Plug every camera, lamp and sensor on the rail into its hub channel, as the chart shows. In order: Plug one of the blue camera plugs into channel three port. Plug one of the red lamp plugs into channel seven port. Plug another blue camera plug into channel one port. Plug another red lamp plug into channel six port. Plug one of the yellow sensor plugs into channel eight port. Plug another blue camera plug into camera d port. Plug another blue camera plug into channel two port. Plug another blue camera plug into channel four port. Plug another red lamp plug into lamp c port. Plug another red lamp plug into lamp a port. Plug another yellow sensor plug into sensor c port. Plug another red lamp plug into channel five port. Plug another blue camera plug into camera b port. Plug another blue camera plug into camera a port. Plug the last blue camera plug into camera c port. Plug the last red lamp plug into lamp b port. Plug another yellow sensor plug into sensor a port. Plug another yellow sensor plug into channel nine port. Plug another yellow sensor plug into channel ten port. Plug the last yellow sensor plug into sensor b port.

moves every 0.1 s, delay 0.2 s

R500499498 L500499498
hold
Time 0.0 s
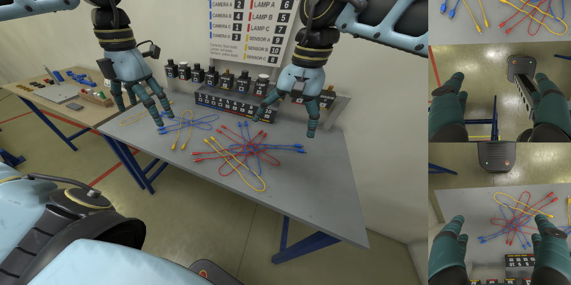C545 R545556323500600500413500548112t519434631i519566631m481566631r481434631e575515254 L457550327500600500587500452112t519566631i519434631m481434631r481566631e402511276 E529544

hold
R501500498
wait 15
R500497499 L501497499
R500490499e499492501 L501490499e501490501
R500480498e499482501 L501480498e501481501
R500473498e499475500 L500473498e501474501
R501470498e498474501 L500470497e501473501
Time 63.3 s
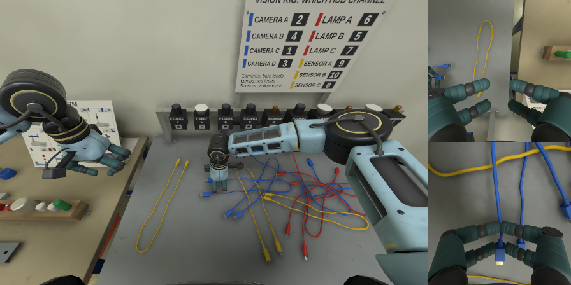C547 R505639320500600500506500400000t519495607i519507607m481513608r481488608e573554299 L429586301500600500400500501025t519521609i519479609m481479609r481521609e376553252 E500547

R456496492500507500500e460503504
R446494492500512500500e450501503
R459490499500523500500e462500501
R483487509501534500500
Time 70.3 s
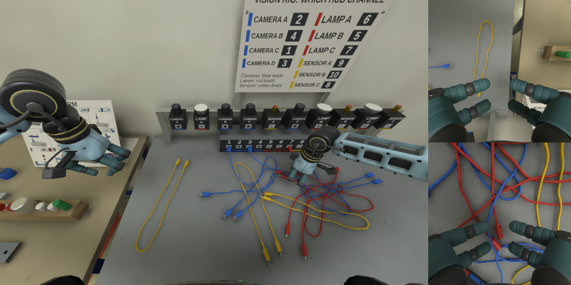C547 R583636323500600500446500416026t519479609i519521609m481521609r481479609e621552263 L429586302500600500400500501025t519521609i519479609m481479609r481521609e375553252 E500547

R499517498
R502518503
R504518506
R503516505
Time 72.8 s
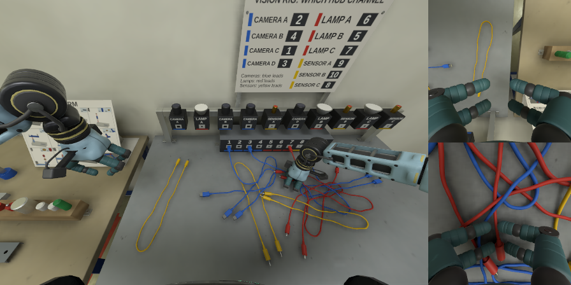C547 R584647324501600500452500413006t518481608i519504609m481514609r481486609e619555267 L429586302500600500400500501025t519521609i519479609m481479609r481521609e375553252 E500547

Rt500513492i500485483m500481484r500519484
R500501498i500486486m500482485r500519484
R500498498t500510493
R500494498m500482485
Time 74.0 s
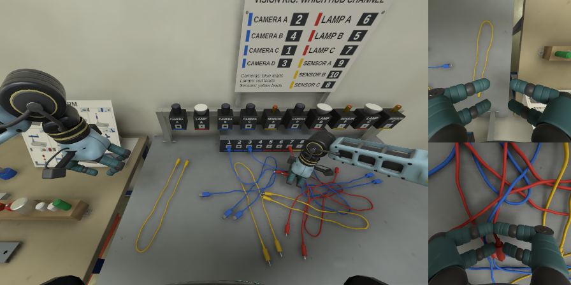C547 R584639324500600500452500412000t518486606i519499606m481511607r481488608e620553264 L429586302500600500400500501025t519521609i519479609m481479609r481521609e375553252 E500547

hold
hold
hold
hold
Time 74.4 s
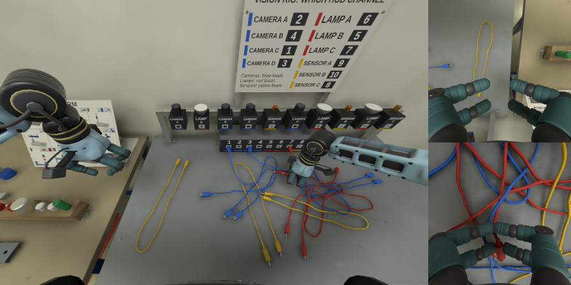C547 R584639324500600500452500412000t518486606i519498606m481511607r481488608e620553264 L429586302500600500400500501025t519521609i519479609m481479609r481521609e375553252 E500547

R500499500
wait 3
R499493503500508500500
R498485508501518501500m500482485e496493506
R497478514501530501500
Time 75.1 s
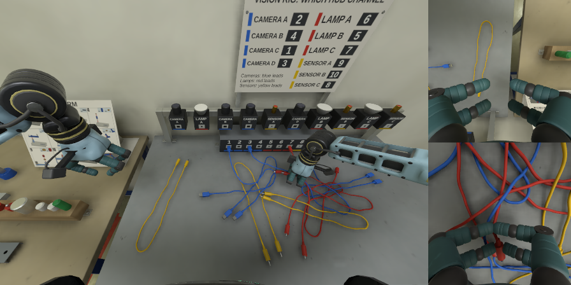C547 R584638324500600500449500414000t518486606i519498606m481511607r481488608e620553264 L429586302500600500400500501025t519521609i519479609m481479609r481521609e375553252 E500547

R496476519501540501500
R496482521501546500500
R496491522501548500500r500520484
R496503522502548500500
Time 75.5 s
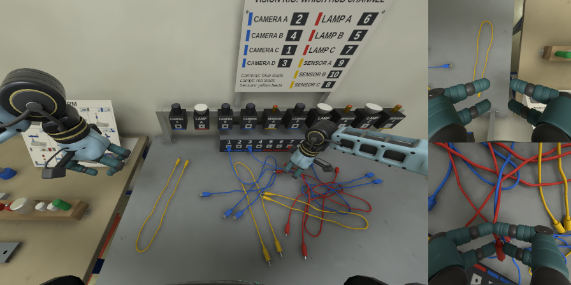C547 R583631331499600501417500444000t518486606i519498605m481511608r481488608e618550267 L429586302500600500400500501025t519521609i519479609m481479609r481521609e375553252 E500547

R496511523502546500500i500487488
R497515526502540500500
R497516528502531500500
R498513525501518500500
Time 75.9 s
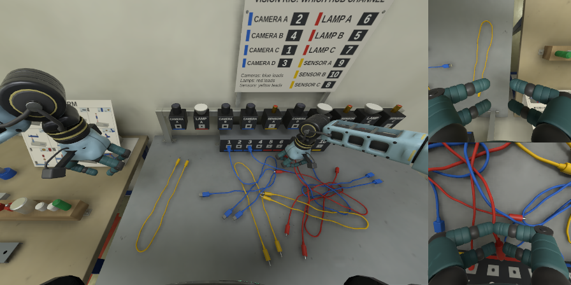C547 R581633339500600502400500497000t518486606i519498605m481511608r481488609e614551274 L429586302500600500400500501025t519521609i519479609m481479609r481521609e375553252 E500547

R499508519501508500500
R500503511
Rm500481484
hold
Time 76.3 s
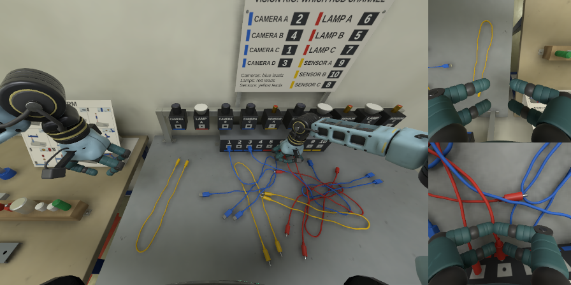C547 R581637347501600503401500514000t518486606i519498606m481511608r481488609e609553280 L429586301500600500400500501025t519521609i519479609m481479609r481521609e375553251 E500547

hold
hold
R500499506i500487487
R499499512e489499510
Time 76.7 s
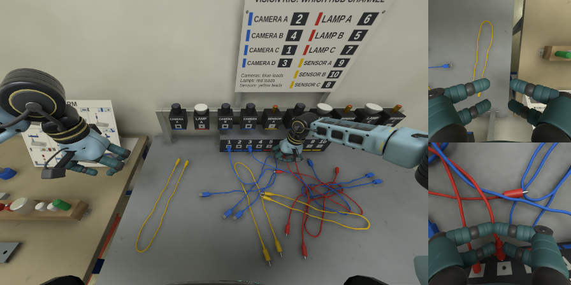C547 R581637347501600503401500513000t518487606i519498606m481511608r481488609e608553280 L429586301500600500400500501025t519521609i519479609m481479609r481521609e375553252 E500547

R499499514
R500499511
R500499508501500500500
R500499507
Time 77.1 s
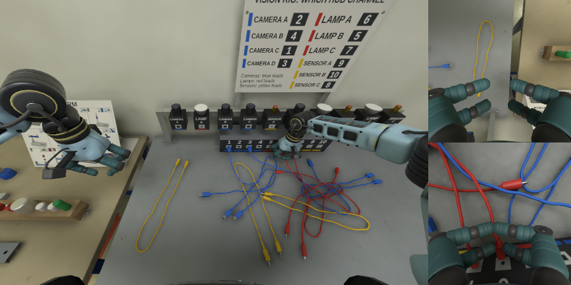C547 R581638352501600503401500513000t519487606i519498606m481511608r481488609e605554283 L429586301500600500400500501025t519521609i519479609m481479609r481521609e375553251 E500547

R500499505
hold
hold
hold
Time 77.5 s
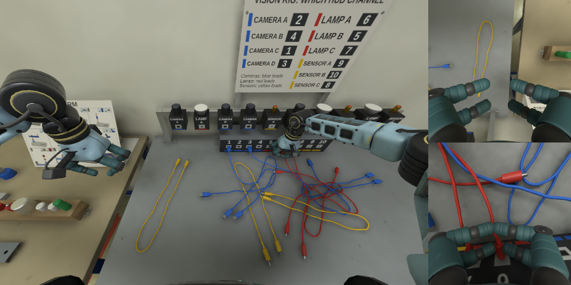C547 R581637354501600504401500513000t519487606i519498606m481511608r481488609e604554285 L429586302500600500400500501025t519521609i519479609m481479609r481521609e375553252 E500547

R500500503r500520482
R500499505
R500499508
R500499509
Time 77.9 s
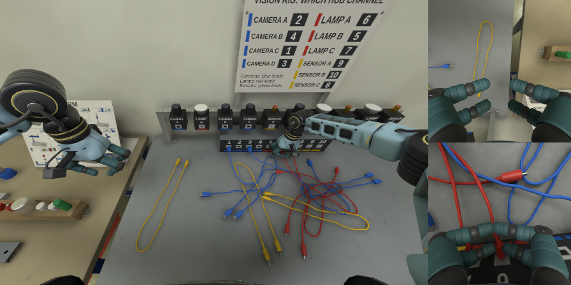C547 R581637355501600504401500513000t519487606i519498606m481511608r481488609e603554285 L429586302500600500400500501025t519521609i519479609m481479609r481521609e375553252 E500547

R500500509
hold
hold
hold
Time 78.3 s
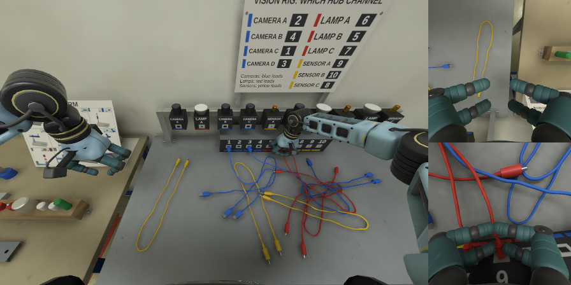C547 R581638356501600504401500513000t519487606i519498606m481510608r481488609e602555287 L429586302500600500400500501025t519521609i519479609m481479609r481521609e375553253 E500547

R501499501t500508494i500489489m500483486r500518484
R501497498t500502498i500502497m500493493r500509492
R500489491499499500500t500495502i500517502m500505499r500497498
R499478482499496500500t500493503i500519503m500510501r500492500
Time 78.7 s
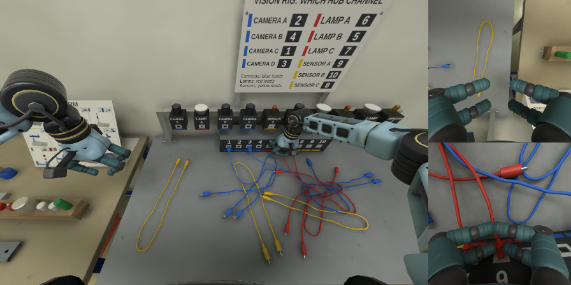C547 R581638356501600504401500513000t519487606i519499606m481511608r481488609e603555286 L429586302500600500400500501025t519521609i519479609m481479609r481521609e375553252 E500547

R494469468499485500500t500492503i500520503m500510501r500491500
R490466457499473500500i500511502m500507501r500493501
R486473454499462500500t500499500
R484482457498457500500
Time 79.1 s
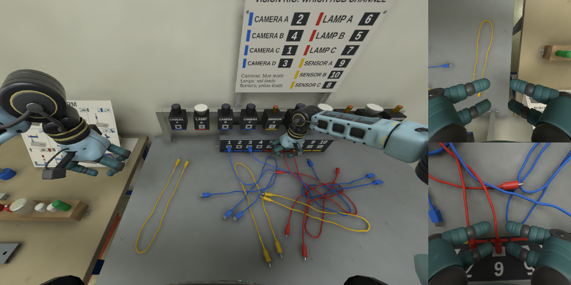C547 R579628346500600504400500498024t519479609i519519609m481520609r481480609e610550278 L429586301500600500400500501025t519521609i519479609m481479609r481521609e375553251 E500547

R483491460497454500500r500501500
R482496460497453500500e511496484
R482499459498453500500
R482500458498453499500
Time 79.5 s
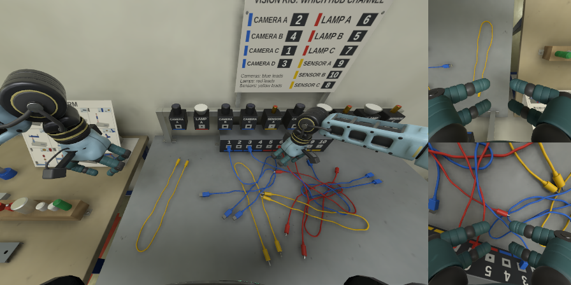C547 R573624332499600502416501446025t519480609i519520609m481521609r481480609e616548270 L429586302500600500400500501025t519521609i519479609m481479609r481521609e375553252 E500547

R482504459498454499500
R482508460498454499500r500499500
R484514462499457500500
R485518466499461500500
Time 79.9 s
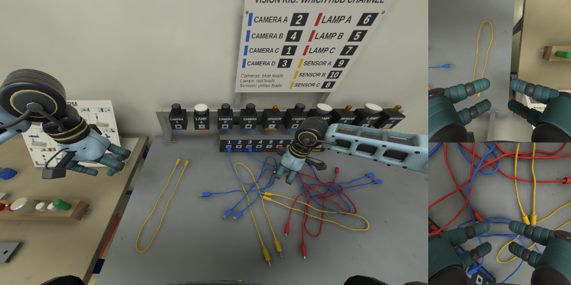C547 R566625318500600501459501409025t519480609i519520609m481521609r481480609e619549266 L429586302500600500400500501025t519521609i519479609m481479609r481521609e375553252 E500547

R490519476499473500500
R494517486499485500500
R498512494500494500500e498499504
R500507497e498497503
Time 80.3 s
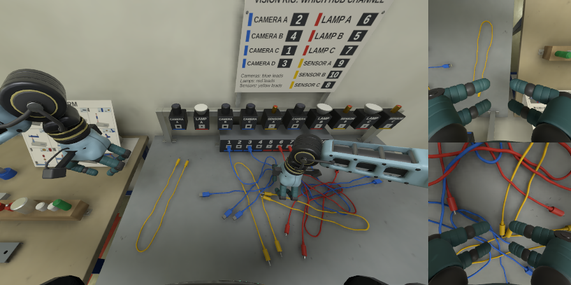C547 R562631309500600500495500400025t519480609i519520609m481521609r481479609e619551265 L429586302500600500400500501025t519521609i519479609m481479609r481521609e375553252 E500547

R500502499e499499501
hold
hold
hold
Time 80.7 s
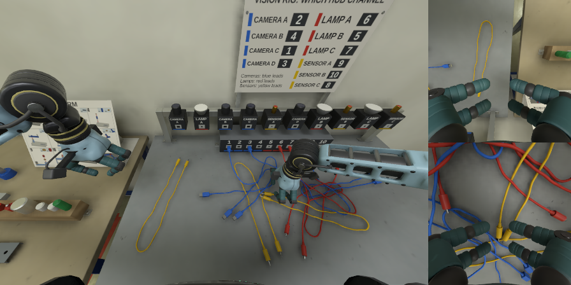C547 R562633308500600500496500400025t519480609i519520609m481521609r481479609e619550265 L429585302500600500400500501025t519521609i519479609m481479609r481521609e375553252 E500547

hold
R504504499500501500500
R507508498500502500500
R512513498500504500500
R513515498500505500500
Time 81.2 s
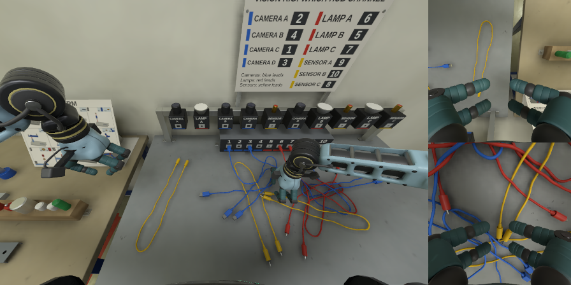C547 R563634308500600500495500400025t519480609i519520609m481521609r481479609e620551265 L429585302500600500400500501025t519521609i519479609m481479609r481521609e375553252 E500547

R512513498499504500500
R508511498500503500500
R505512499e501508500
R502516499e499508503
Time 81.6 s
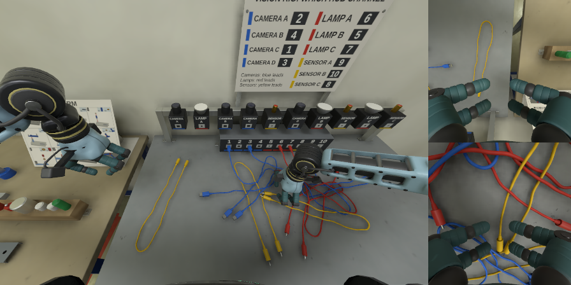C547 R567639308500600499490499400025t519480609i519520609m481521609r481479609e620552263 L429585302500600500400500501025t519521609i519479609m481479609r481521609e375553252 E500547

R501517499500500500500e497508504
R499514499
R493508500
R487503500
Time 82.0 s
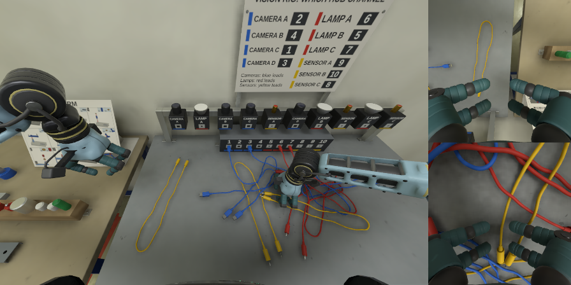C547 R568645308500600499490499401025t519480609i519520609m481521609r481479609e620555264 L429585302500600500400500501025t519521609i519479609m481479609r481521609e375553252 E500547

R484501500
R485501500
R490502500
R496504500
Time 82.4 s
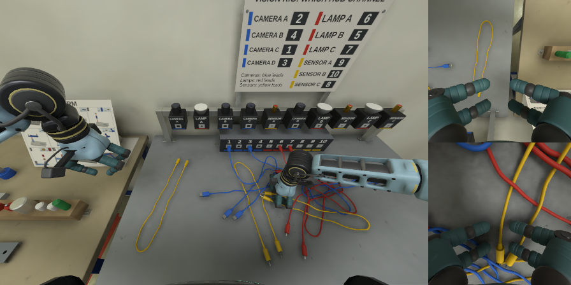C547 R563646308500600500490500401025t519480609i519520609m481521609r481479609e618556268 L429585302500600500400500501025t519521609i519479609m481479609r481521609e375553252 E500547

R499504499
Rm500500501
hold
Rt500500501r500500501
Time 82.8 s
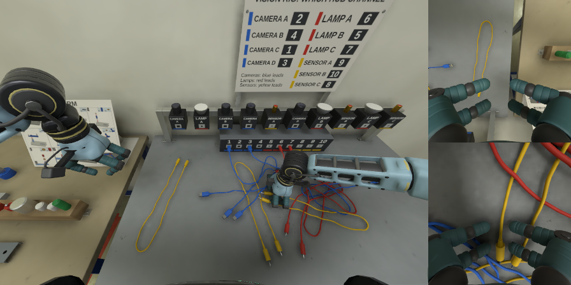C547 R561646309500600500490500401024t519480609i519520609m481521609r481479608e617556270 L429585302500600500400500501025t519521609i519479609m481479609r481521609e375553252 E500547

Rm500500501
Rt500504501i500495501m500495501r500504501
Rt500505500i500495500
Rt500505500i500495500m500495500r500505500
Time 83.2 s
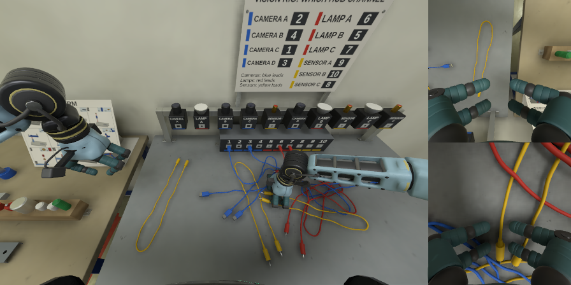C547 R561646309500600500490500401023t519481609i519519609m481520609r481480609e617556270 L429585302500600500400500501025t519521609i519479609m481479609r481521609e375553252 E500547

Rt500505500i500495500m500495500r500505500
Rt500505500i500495500m500495500r500505500
Rt500505501r500504501
Rt500504501i500495501m500501501r500499501
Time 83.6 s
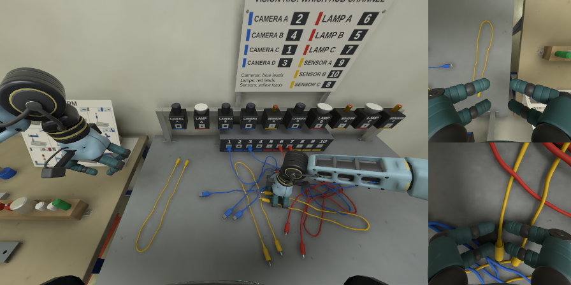C547 R561646309500600500490500401009t519488609i519513609m481513609r481486608e617556270 L429585302500600500400500501025t519521609i519479609m481479609r481521609e375553252 E500547

Rt500505500i500495500
Rt500505500i500495500m500501500
Rt500505500i500495500
Rt500500499i500499500r500501500
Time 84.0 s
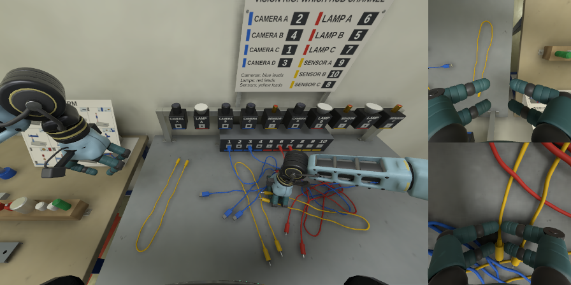C547 R561646309500600500490500401000t519493609i519509609m481514609r481486609e617556270 L429585302500600500400500501025t519521609i519479609m481479609r481521609e375553252 E500547

R501502499t500505496i500492494m500491495r500509495
Rt500509492i500485488m500484489r500516489
Rt500513489i500481483m500481484r500519484
R501500499
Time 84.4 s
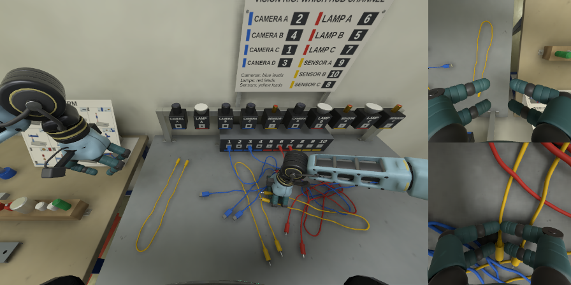C547 R561647309500600500490500401000t519494608i519507608m481512608r481488608e617556270 L429585302500600500400500501025t519521609i519479609m481479609r481521609e375553252 E500547

R501497499r500517485
R501493499
R500486499r500517486
R500481499
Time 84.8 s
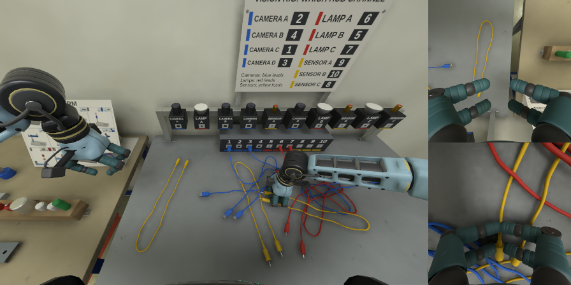C547 R562646309500600500490500401000t519495608i519506608m481511608r481488608e617556269 L429585302500600500400500501025t519521609i519479609m481479609r481521609e375553252 E500547

R500480499
R500483499
R500489499
hold
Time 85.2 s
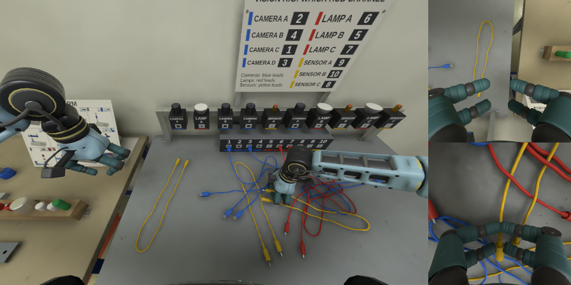C547 R562639308500600500490500401000t519495608i519506608m481511608r481488608e618554267 L429585302500600500400500501025t519521609i519479609m481479609r481521609e375553252 E500547

hold
hold
hold
R508494504500507500500
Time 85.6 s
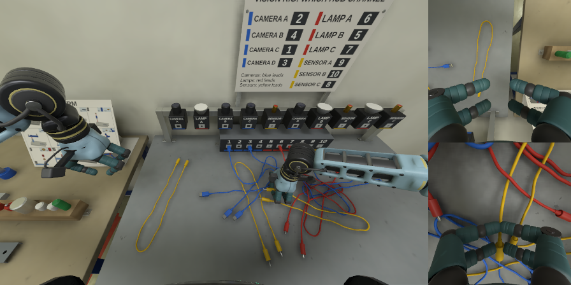C547 R562638308500600500490500401000t519495608i519506608m481511608r481488608e619554267 L429585302500600500400500501025t519521609i519479609m481479609r481521609e375553252 E500547

R517488511500516500500
R529482519500527501500
R537479524501535501500
R543482527501540501500e506495487
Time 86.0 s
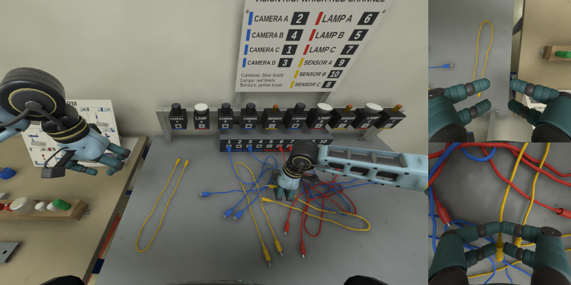C547 R567635312499600499473499404000t519495608i519506608m481511608r481489608e620553264 L429585302500600500400500501025t519521609i519479609m481479609r481521609e375553252 E500547

R545488525501541500500e505497490
R545494519501541500500e504499490
R544498514501542500500e505502489
R544502516501542500500e503502493
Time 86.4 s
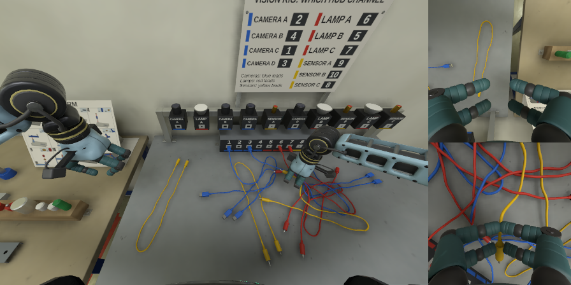C547 R582631321498600501430499428000t519495608i519506608m481511608r481489608e622553259 L429586302500600500400500501025t519521609i519479609m481479609r481521609e375553252 E500547

R544505522501541499500e499501503
R542510533501539499500e492499517
R539513543501536499500
R529514546502528499500
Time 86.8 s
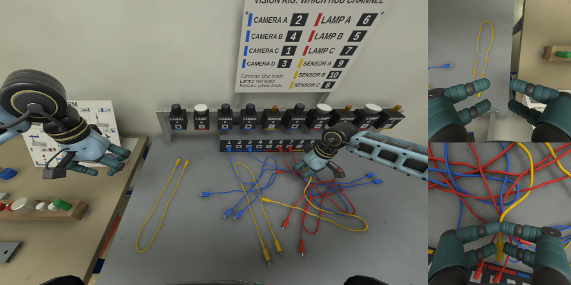C547 R598633329499600502404499472000t519495608i519506608m481511608r481489608e622554259 L429586302500600500400500501025t519521609i519479609m481479609r481521609e375553252 E500547

R519512543502518499500
R509509532502509499500
R503505521
R500502511
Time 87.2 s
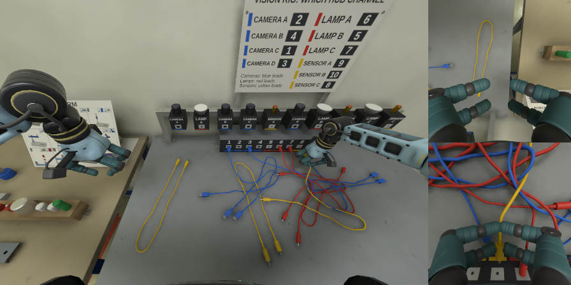C547 R606637344499600503400499500000t519495608i519506608m481511608r481489608e616555271 L429586301500600500400500501025t519521609i519479609m481479609r481521609e375553251 E500547

R500500505501500499500
hold
R500500500
hold
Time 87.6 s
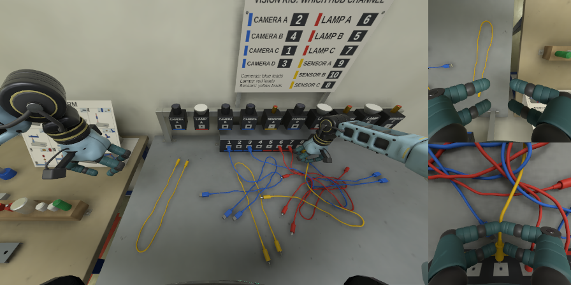C547 R607638347500600503400500500000t519495608i519506608m481511608r481489608e614556274 L429586301500600500400500501025t519521609i519479609m481479609r481521609e375553252 E500547

hold
hold
R498500504
R497500508
R497500510
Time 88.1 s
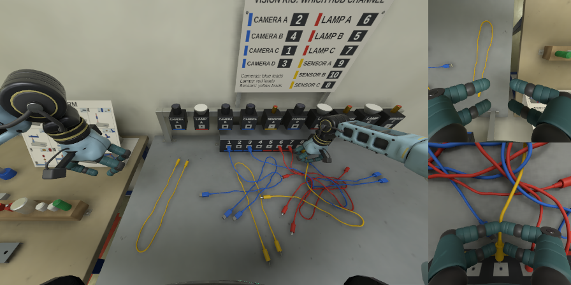C547 R607638347500600504400500500000t519495608i519506608m481511608r481489608e613556274 L429586302500600500400500501025t519521609i519479609m481479609r481521609e375553252 E500547

R499499509
R499499508
R500499507
R500499505
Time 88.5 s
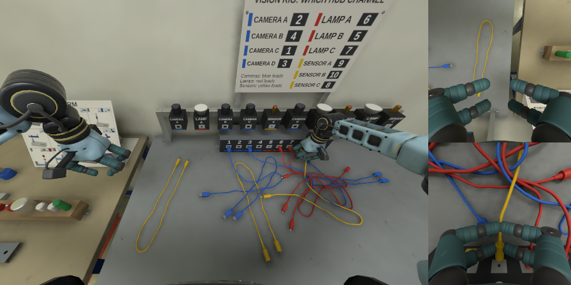C547 R606638351500600503400500500000t519495608i519506608m481511608r481489608e611557277 L429586301500600500400500501025t519521609i519479609m481479609r481521609e375553251 E500547

hold
hold
hold
R499499503
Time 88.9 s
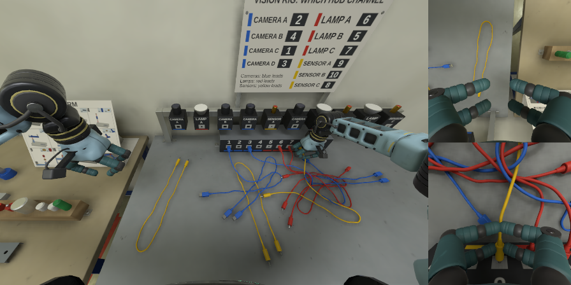C547 R606638353500600504400500500000t519495608i519506608m481511608r481489608e610557279 L429586302500600500400500501025t519521609i519479609m481479609r481521609e375553252 E500547

R499499506
R500498510
R500499511
R500499510
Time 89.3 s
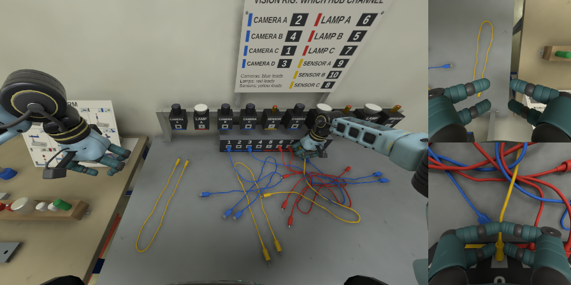C547 R606638354500600504400500500000t519495608i519506608m481511608r481489608e608558280 L429586302500600500400500501025t519521609i519479609m481479609r481521609e375553252 E500547

R499499508
hold
hold
hold
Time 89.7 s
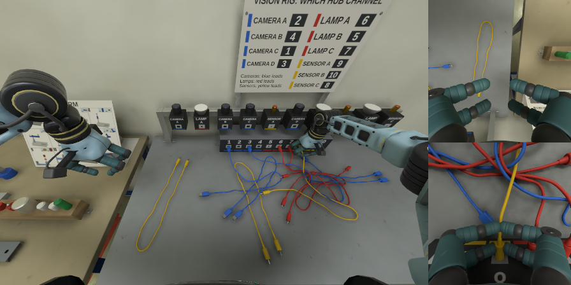C547 R606638356500600504400500500000t519495608i519506608m481511608r481489608e607558282 L429586302500600500400500501025t519521609i519479609m481479609r481521609e375553253 E500547

R499499501t500509492i500486487m500484487r500515488
R499498498t500500497i500496494m500493494r500506494
R499490493t500489501i500509500m500505500r500495500
R501480487499499500500t500489501i500515501m500509501r500491501
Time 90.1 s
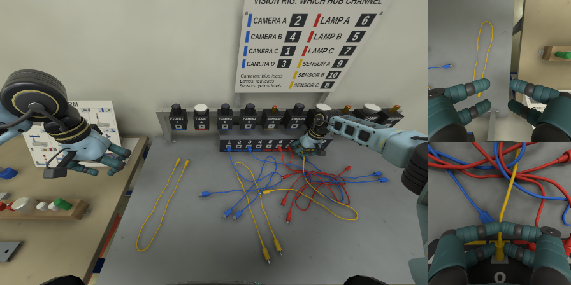C547 R606638356500600504400500500000t519495608i519506608m481511608r481488608e607558282 L429586302500600500400500501025t519521609i519479609m481479609r481521609e375553253 E500547

R506467478499493500500t500485503i500516502m500510502r500491502
R514461470499487500500t500492501i500509501m500507501r500494501
R524468468498477500500m500503501r500498501
R532484471497470500500
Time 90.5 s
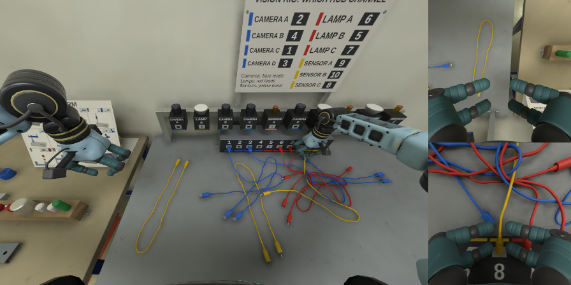C547 R607630350500600504400501496023t519481609i519520609m481519609r481480609e614553272 L429586301500600500400500501025t519521609i519479609m481479609r481521609e375553251 E500547

R533505476496469500500i500499500
R529520480497473500500t500501500
R518524486498482499500m500499500
R509519492
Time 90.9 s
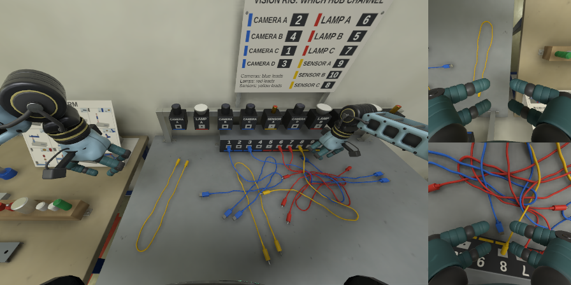C547 R618626341500600501407500462026t519479609i519521609m481521609r481479609e619554266 L429586302500600500400500501025t519521609i519479609m481479609r481521609e375553252 E500547

R503511496500497499500
R500505499500499500500
hold
R499500499
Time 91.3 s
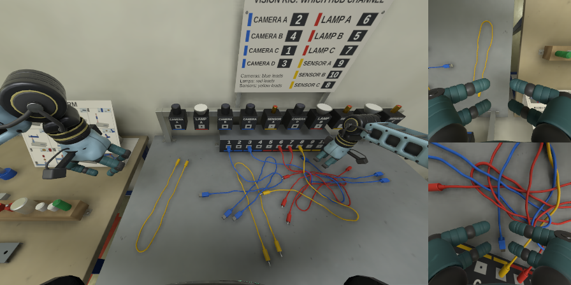C547 R621633339500600500412500452024t519480609i519520609m481520609r481479609e619555265 L429586302500600500400500501025t519521609i519479609m481479609r481521609e375553252 E500547

hold
hold
hold
hold
R499499499
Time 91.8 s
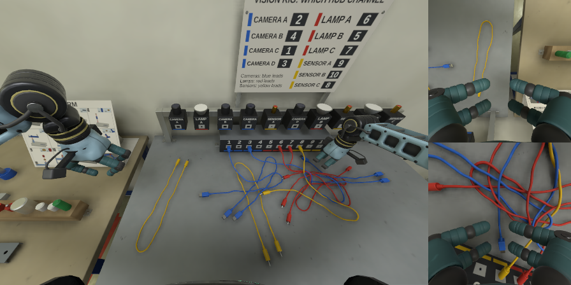C547 R621633339500600500413500451024t519480609i519520609m481520609r481479609e619555265 L429586302500600500400500501025t519521609i519479609m481479609r481521609e375553252 E500547

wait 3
R500504499497499498500t500505500i500495500m500495500r500505500
R499509500494498496500
R499516501489497494500t500505500i500495500m500495500r500505500
R498521502487497492500t500505500i500495500m500495500r500505500
R498523501489497493500t500505500i500495500m500495500r500505500e477510528
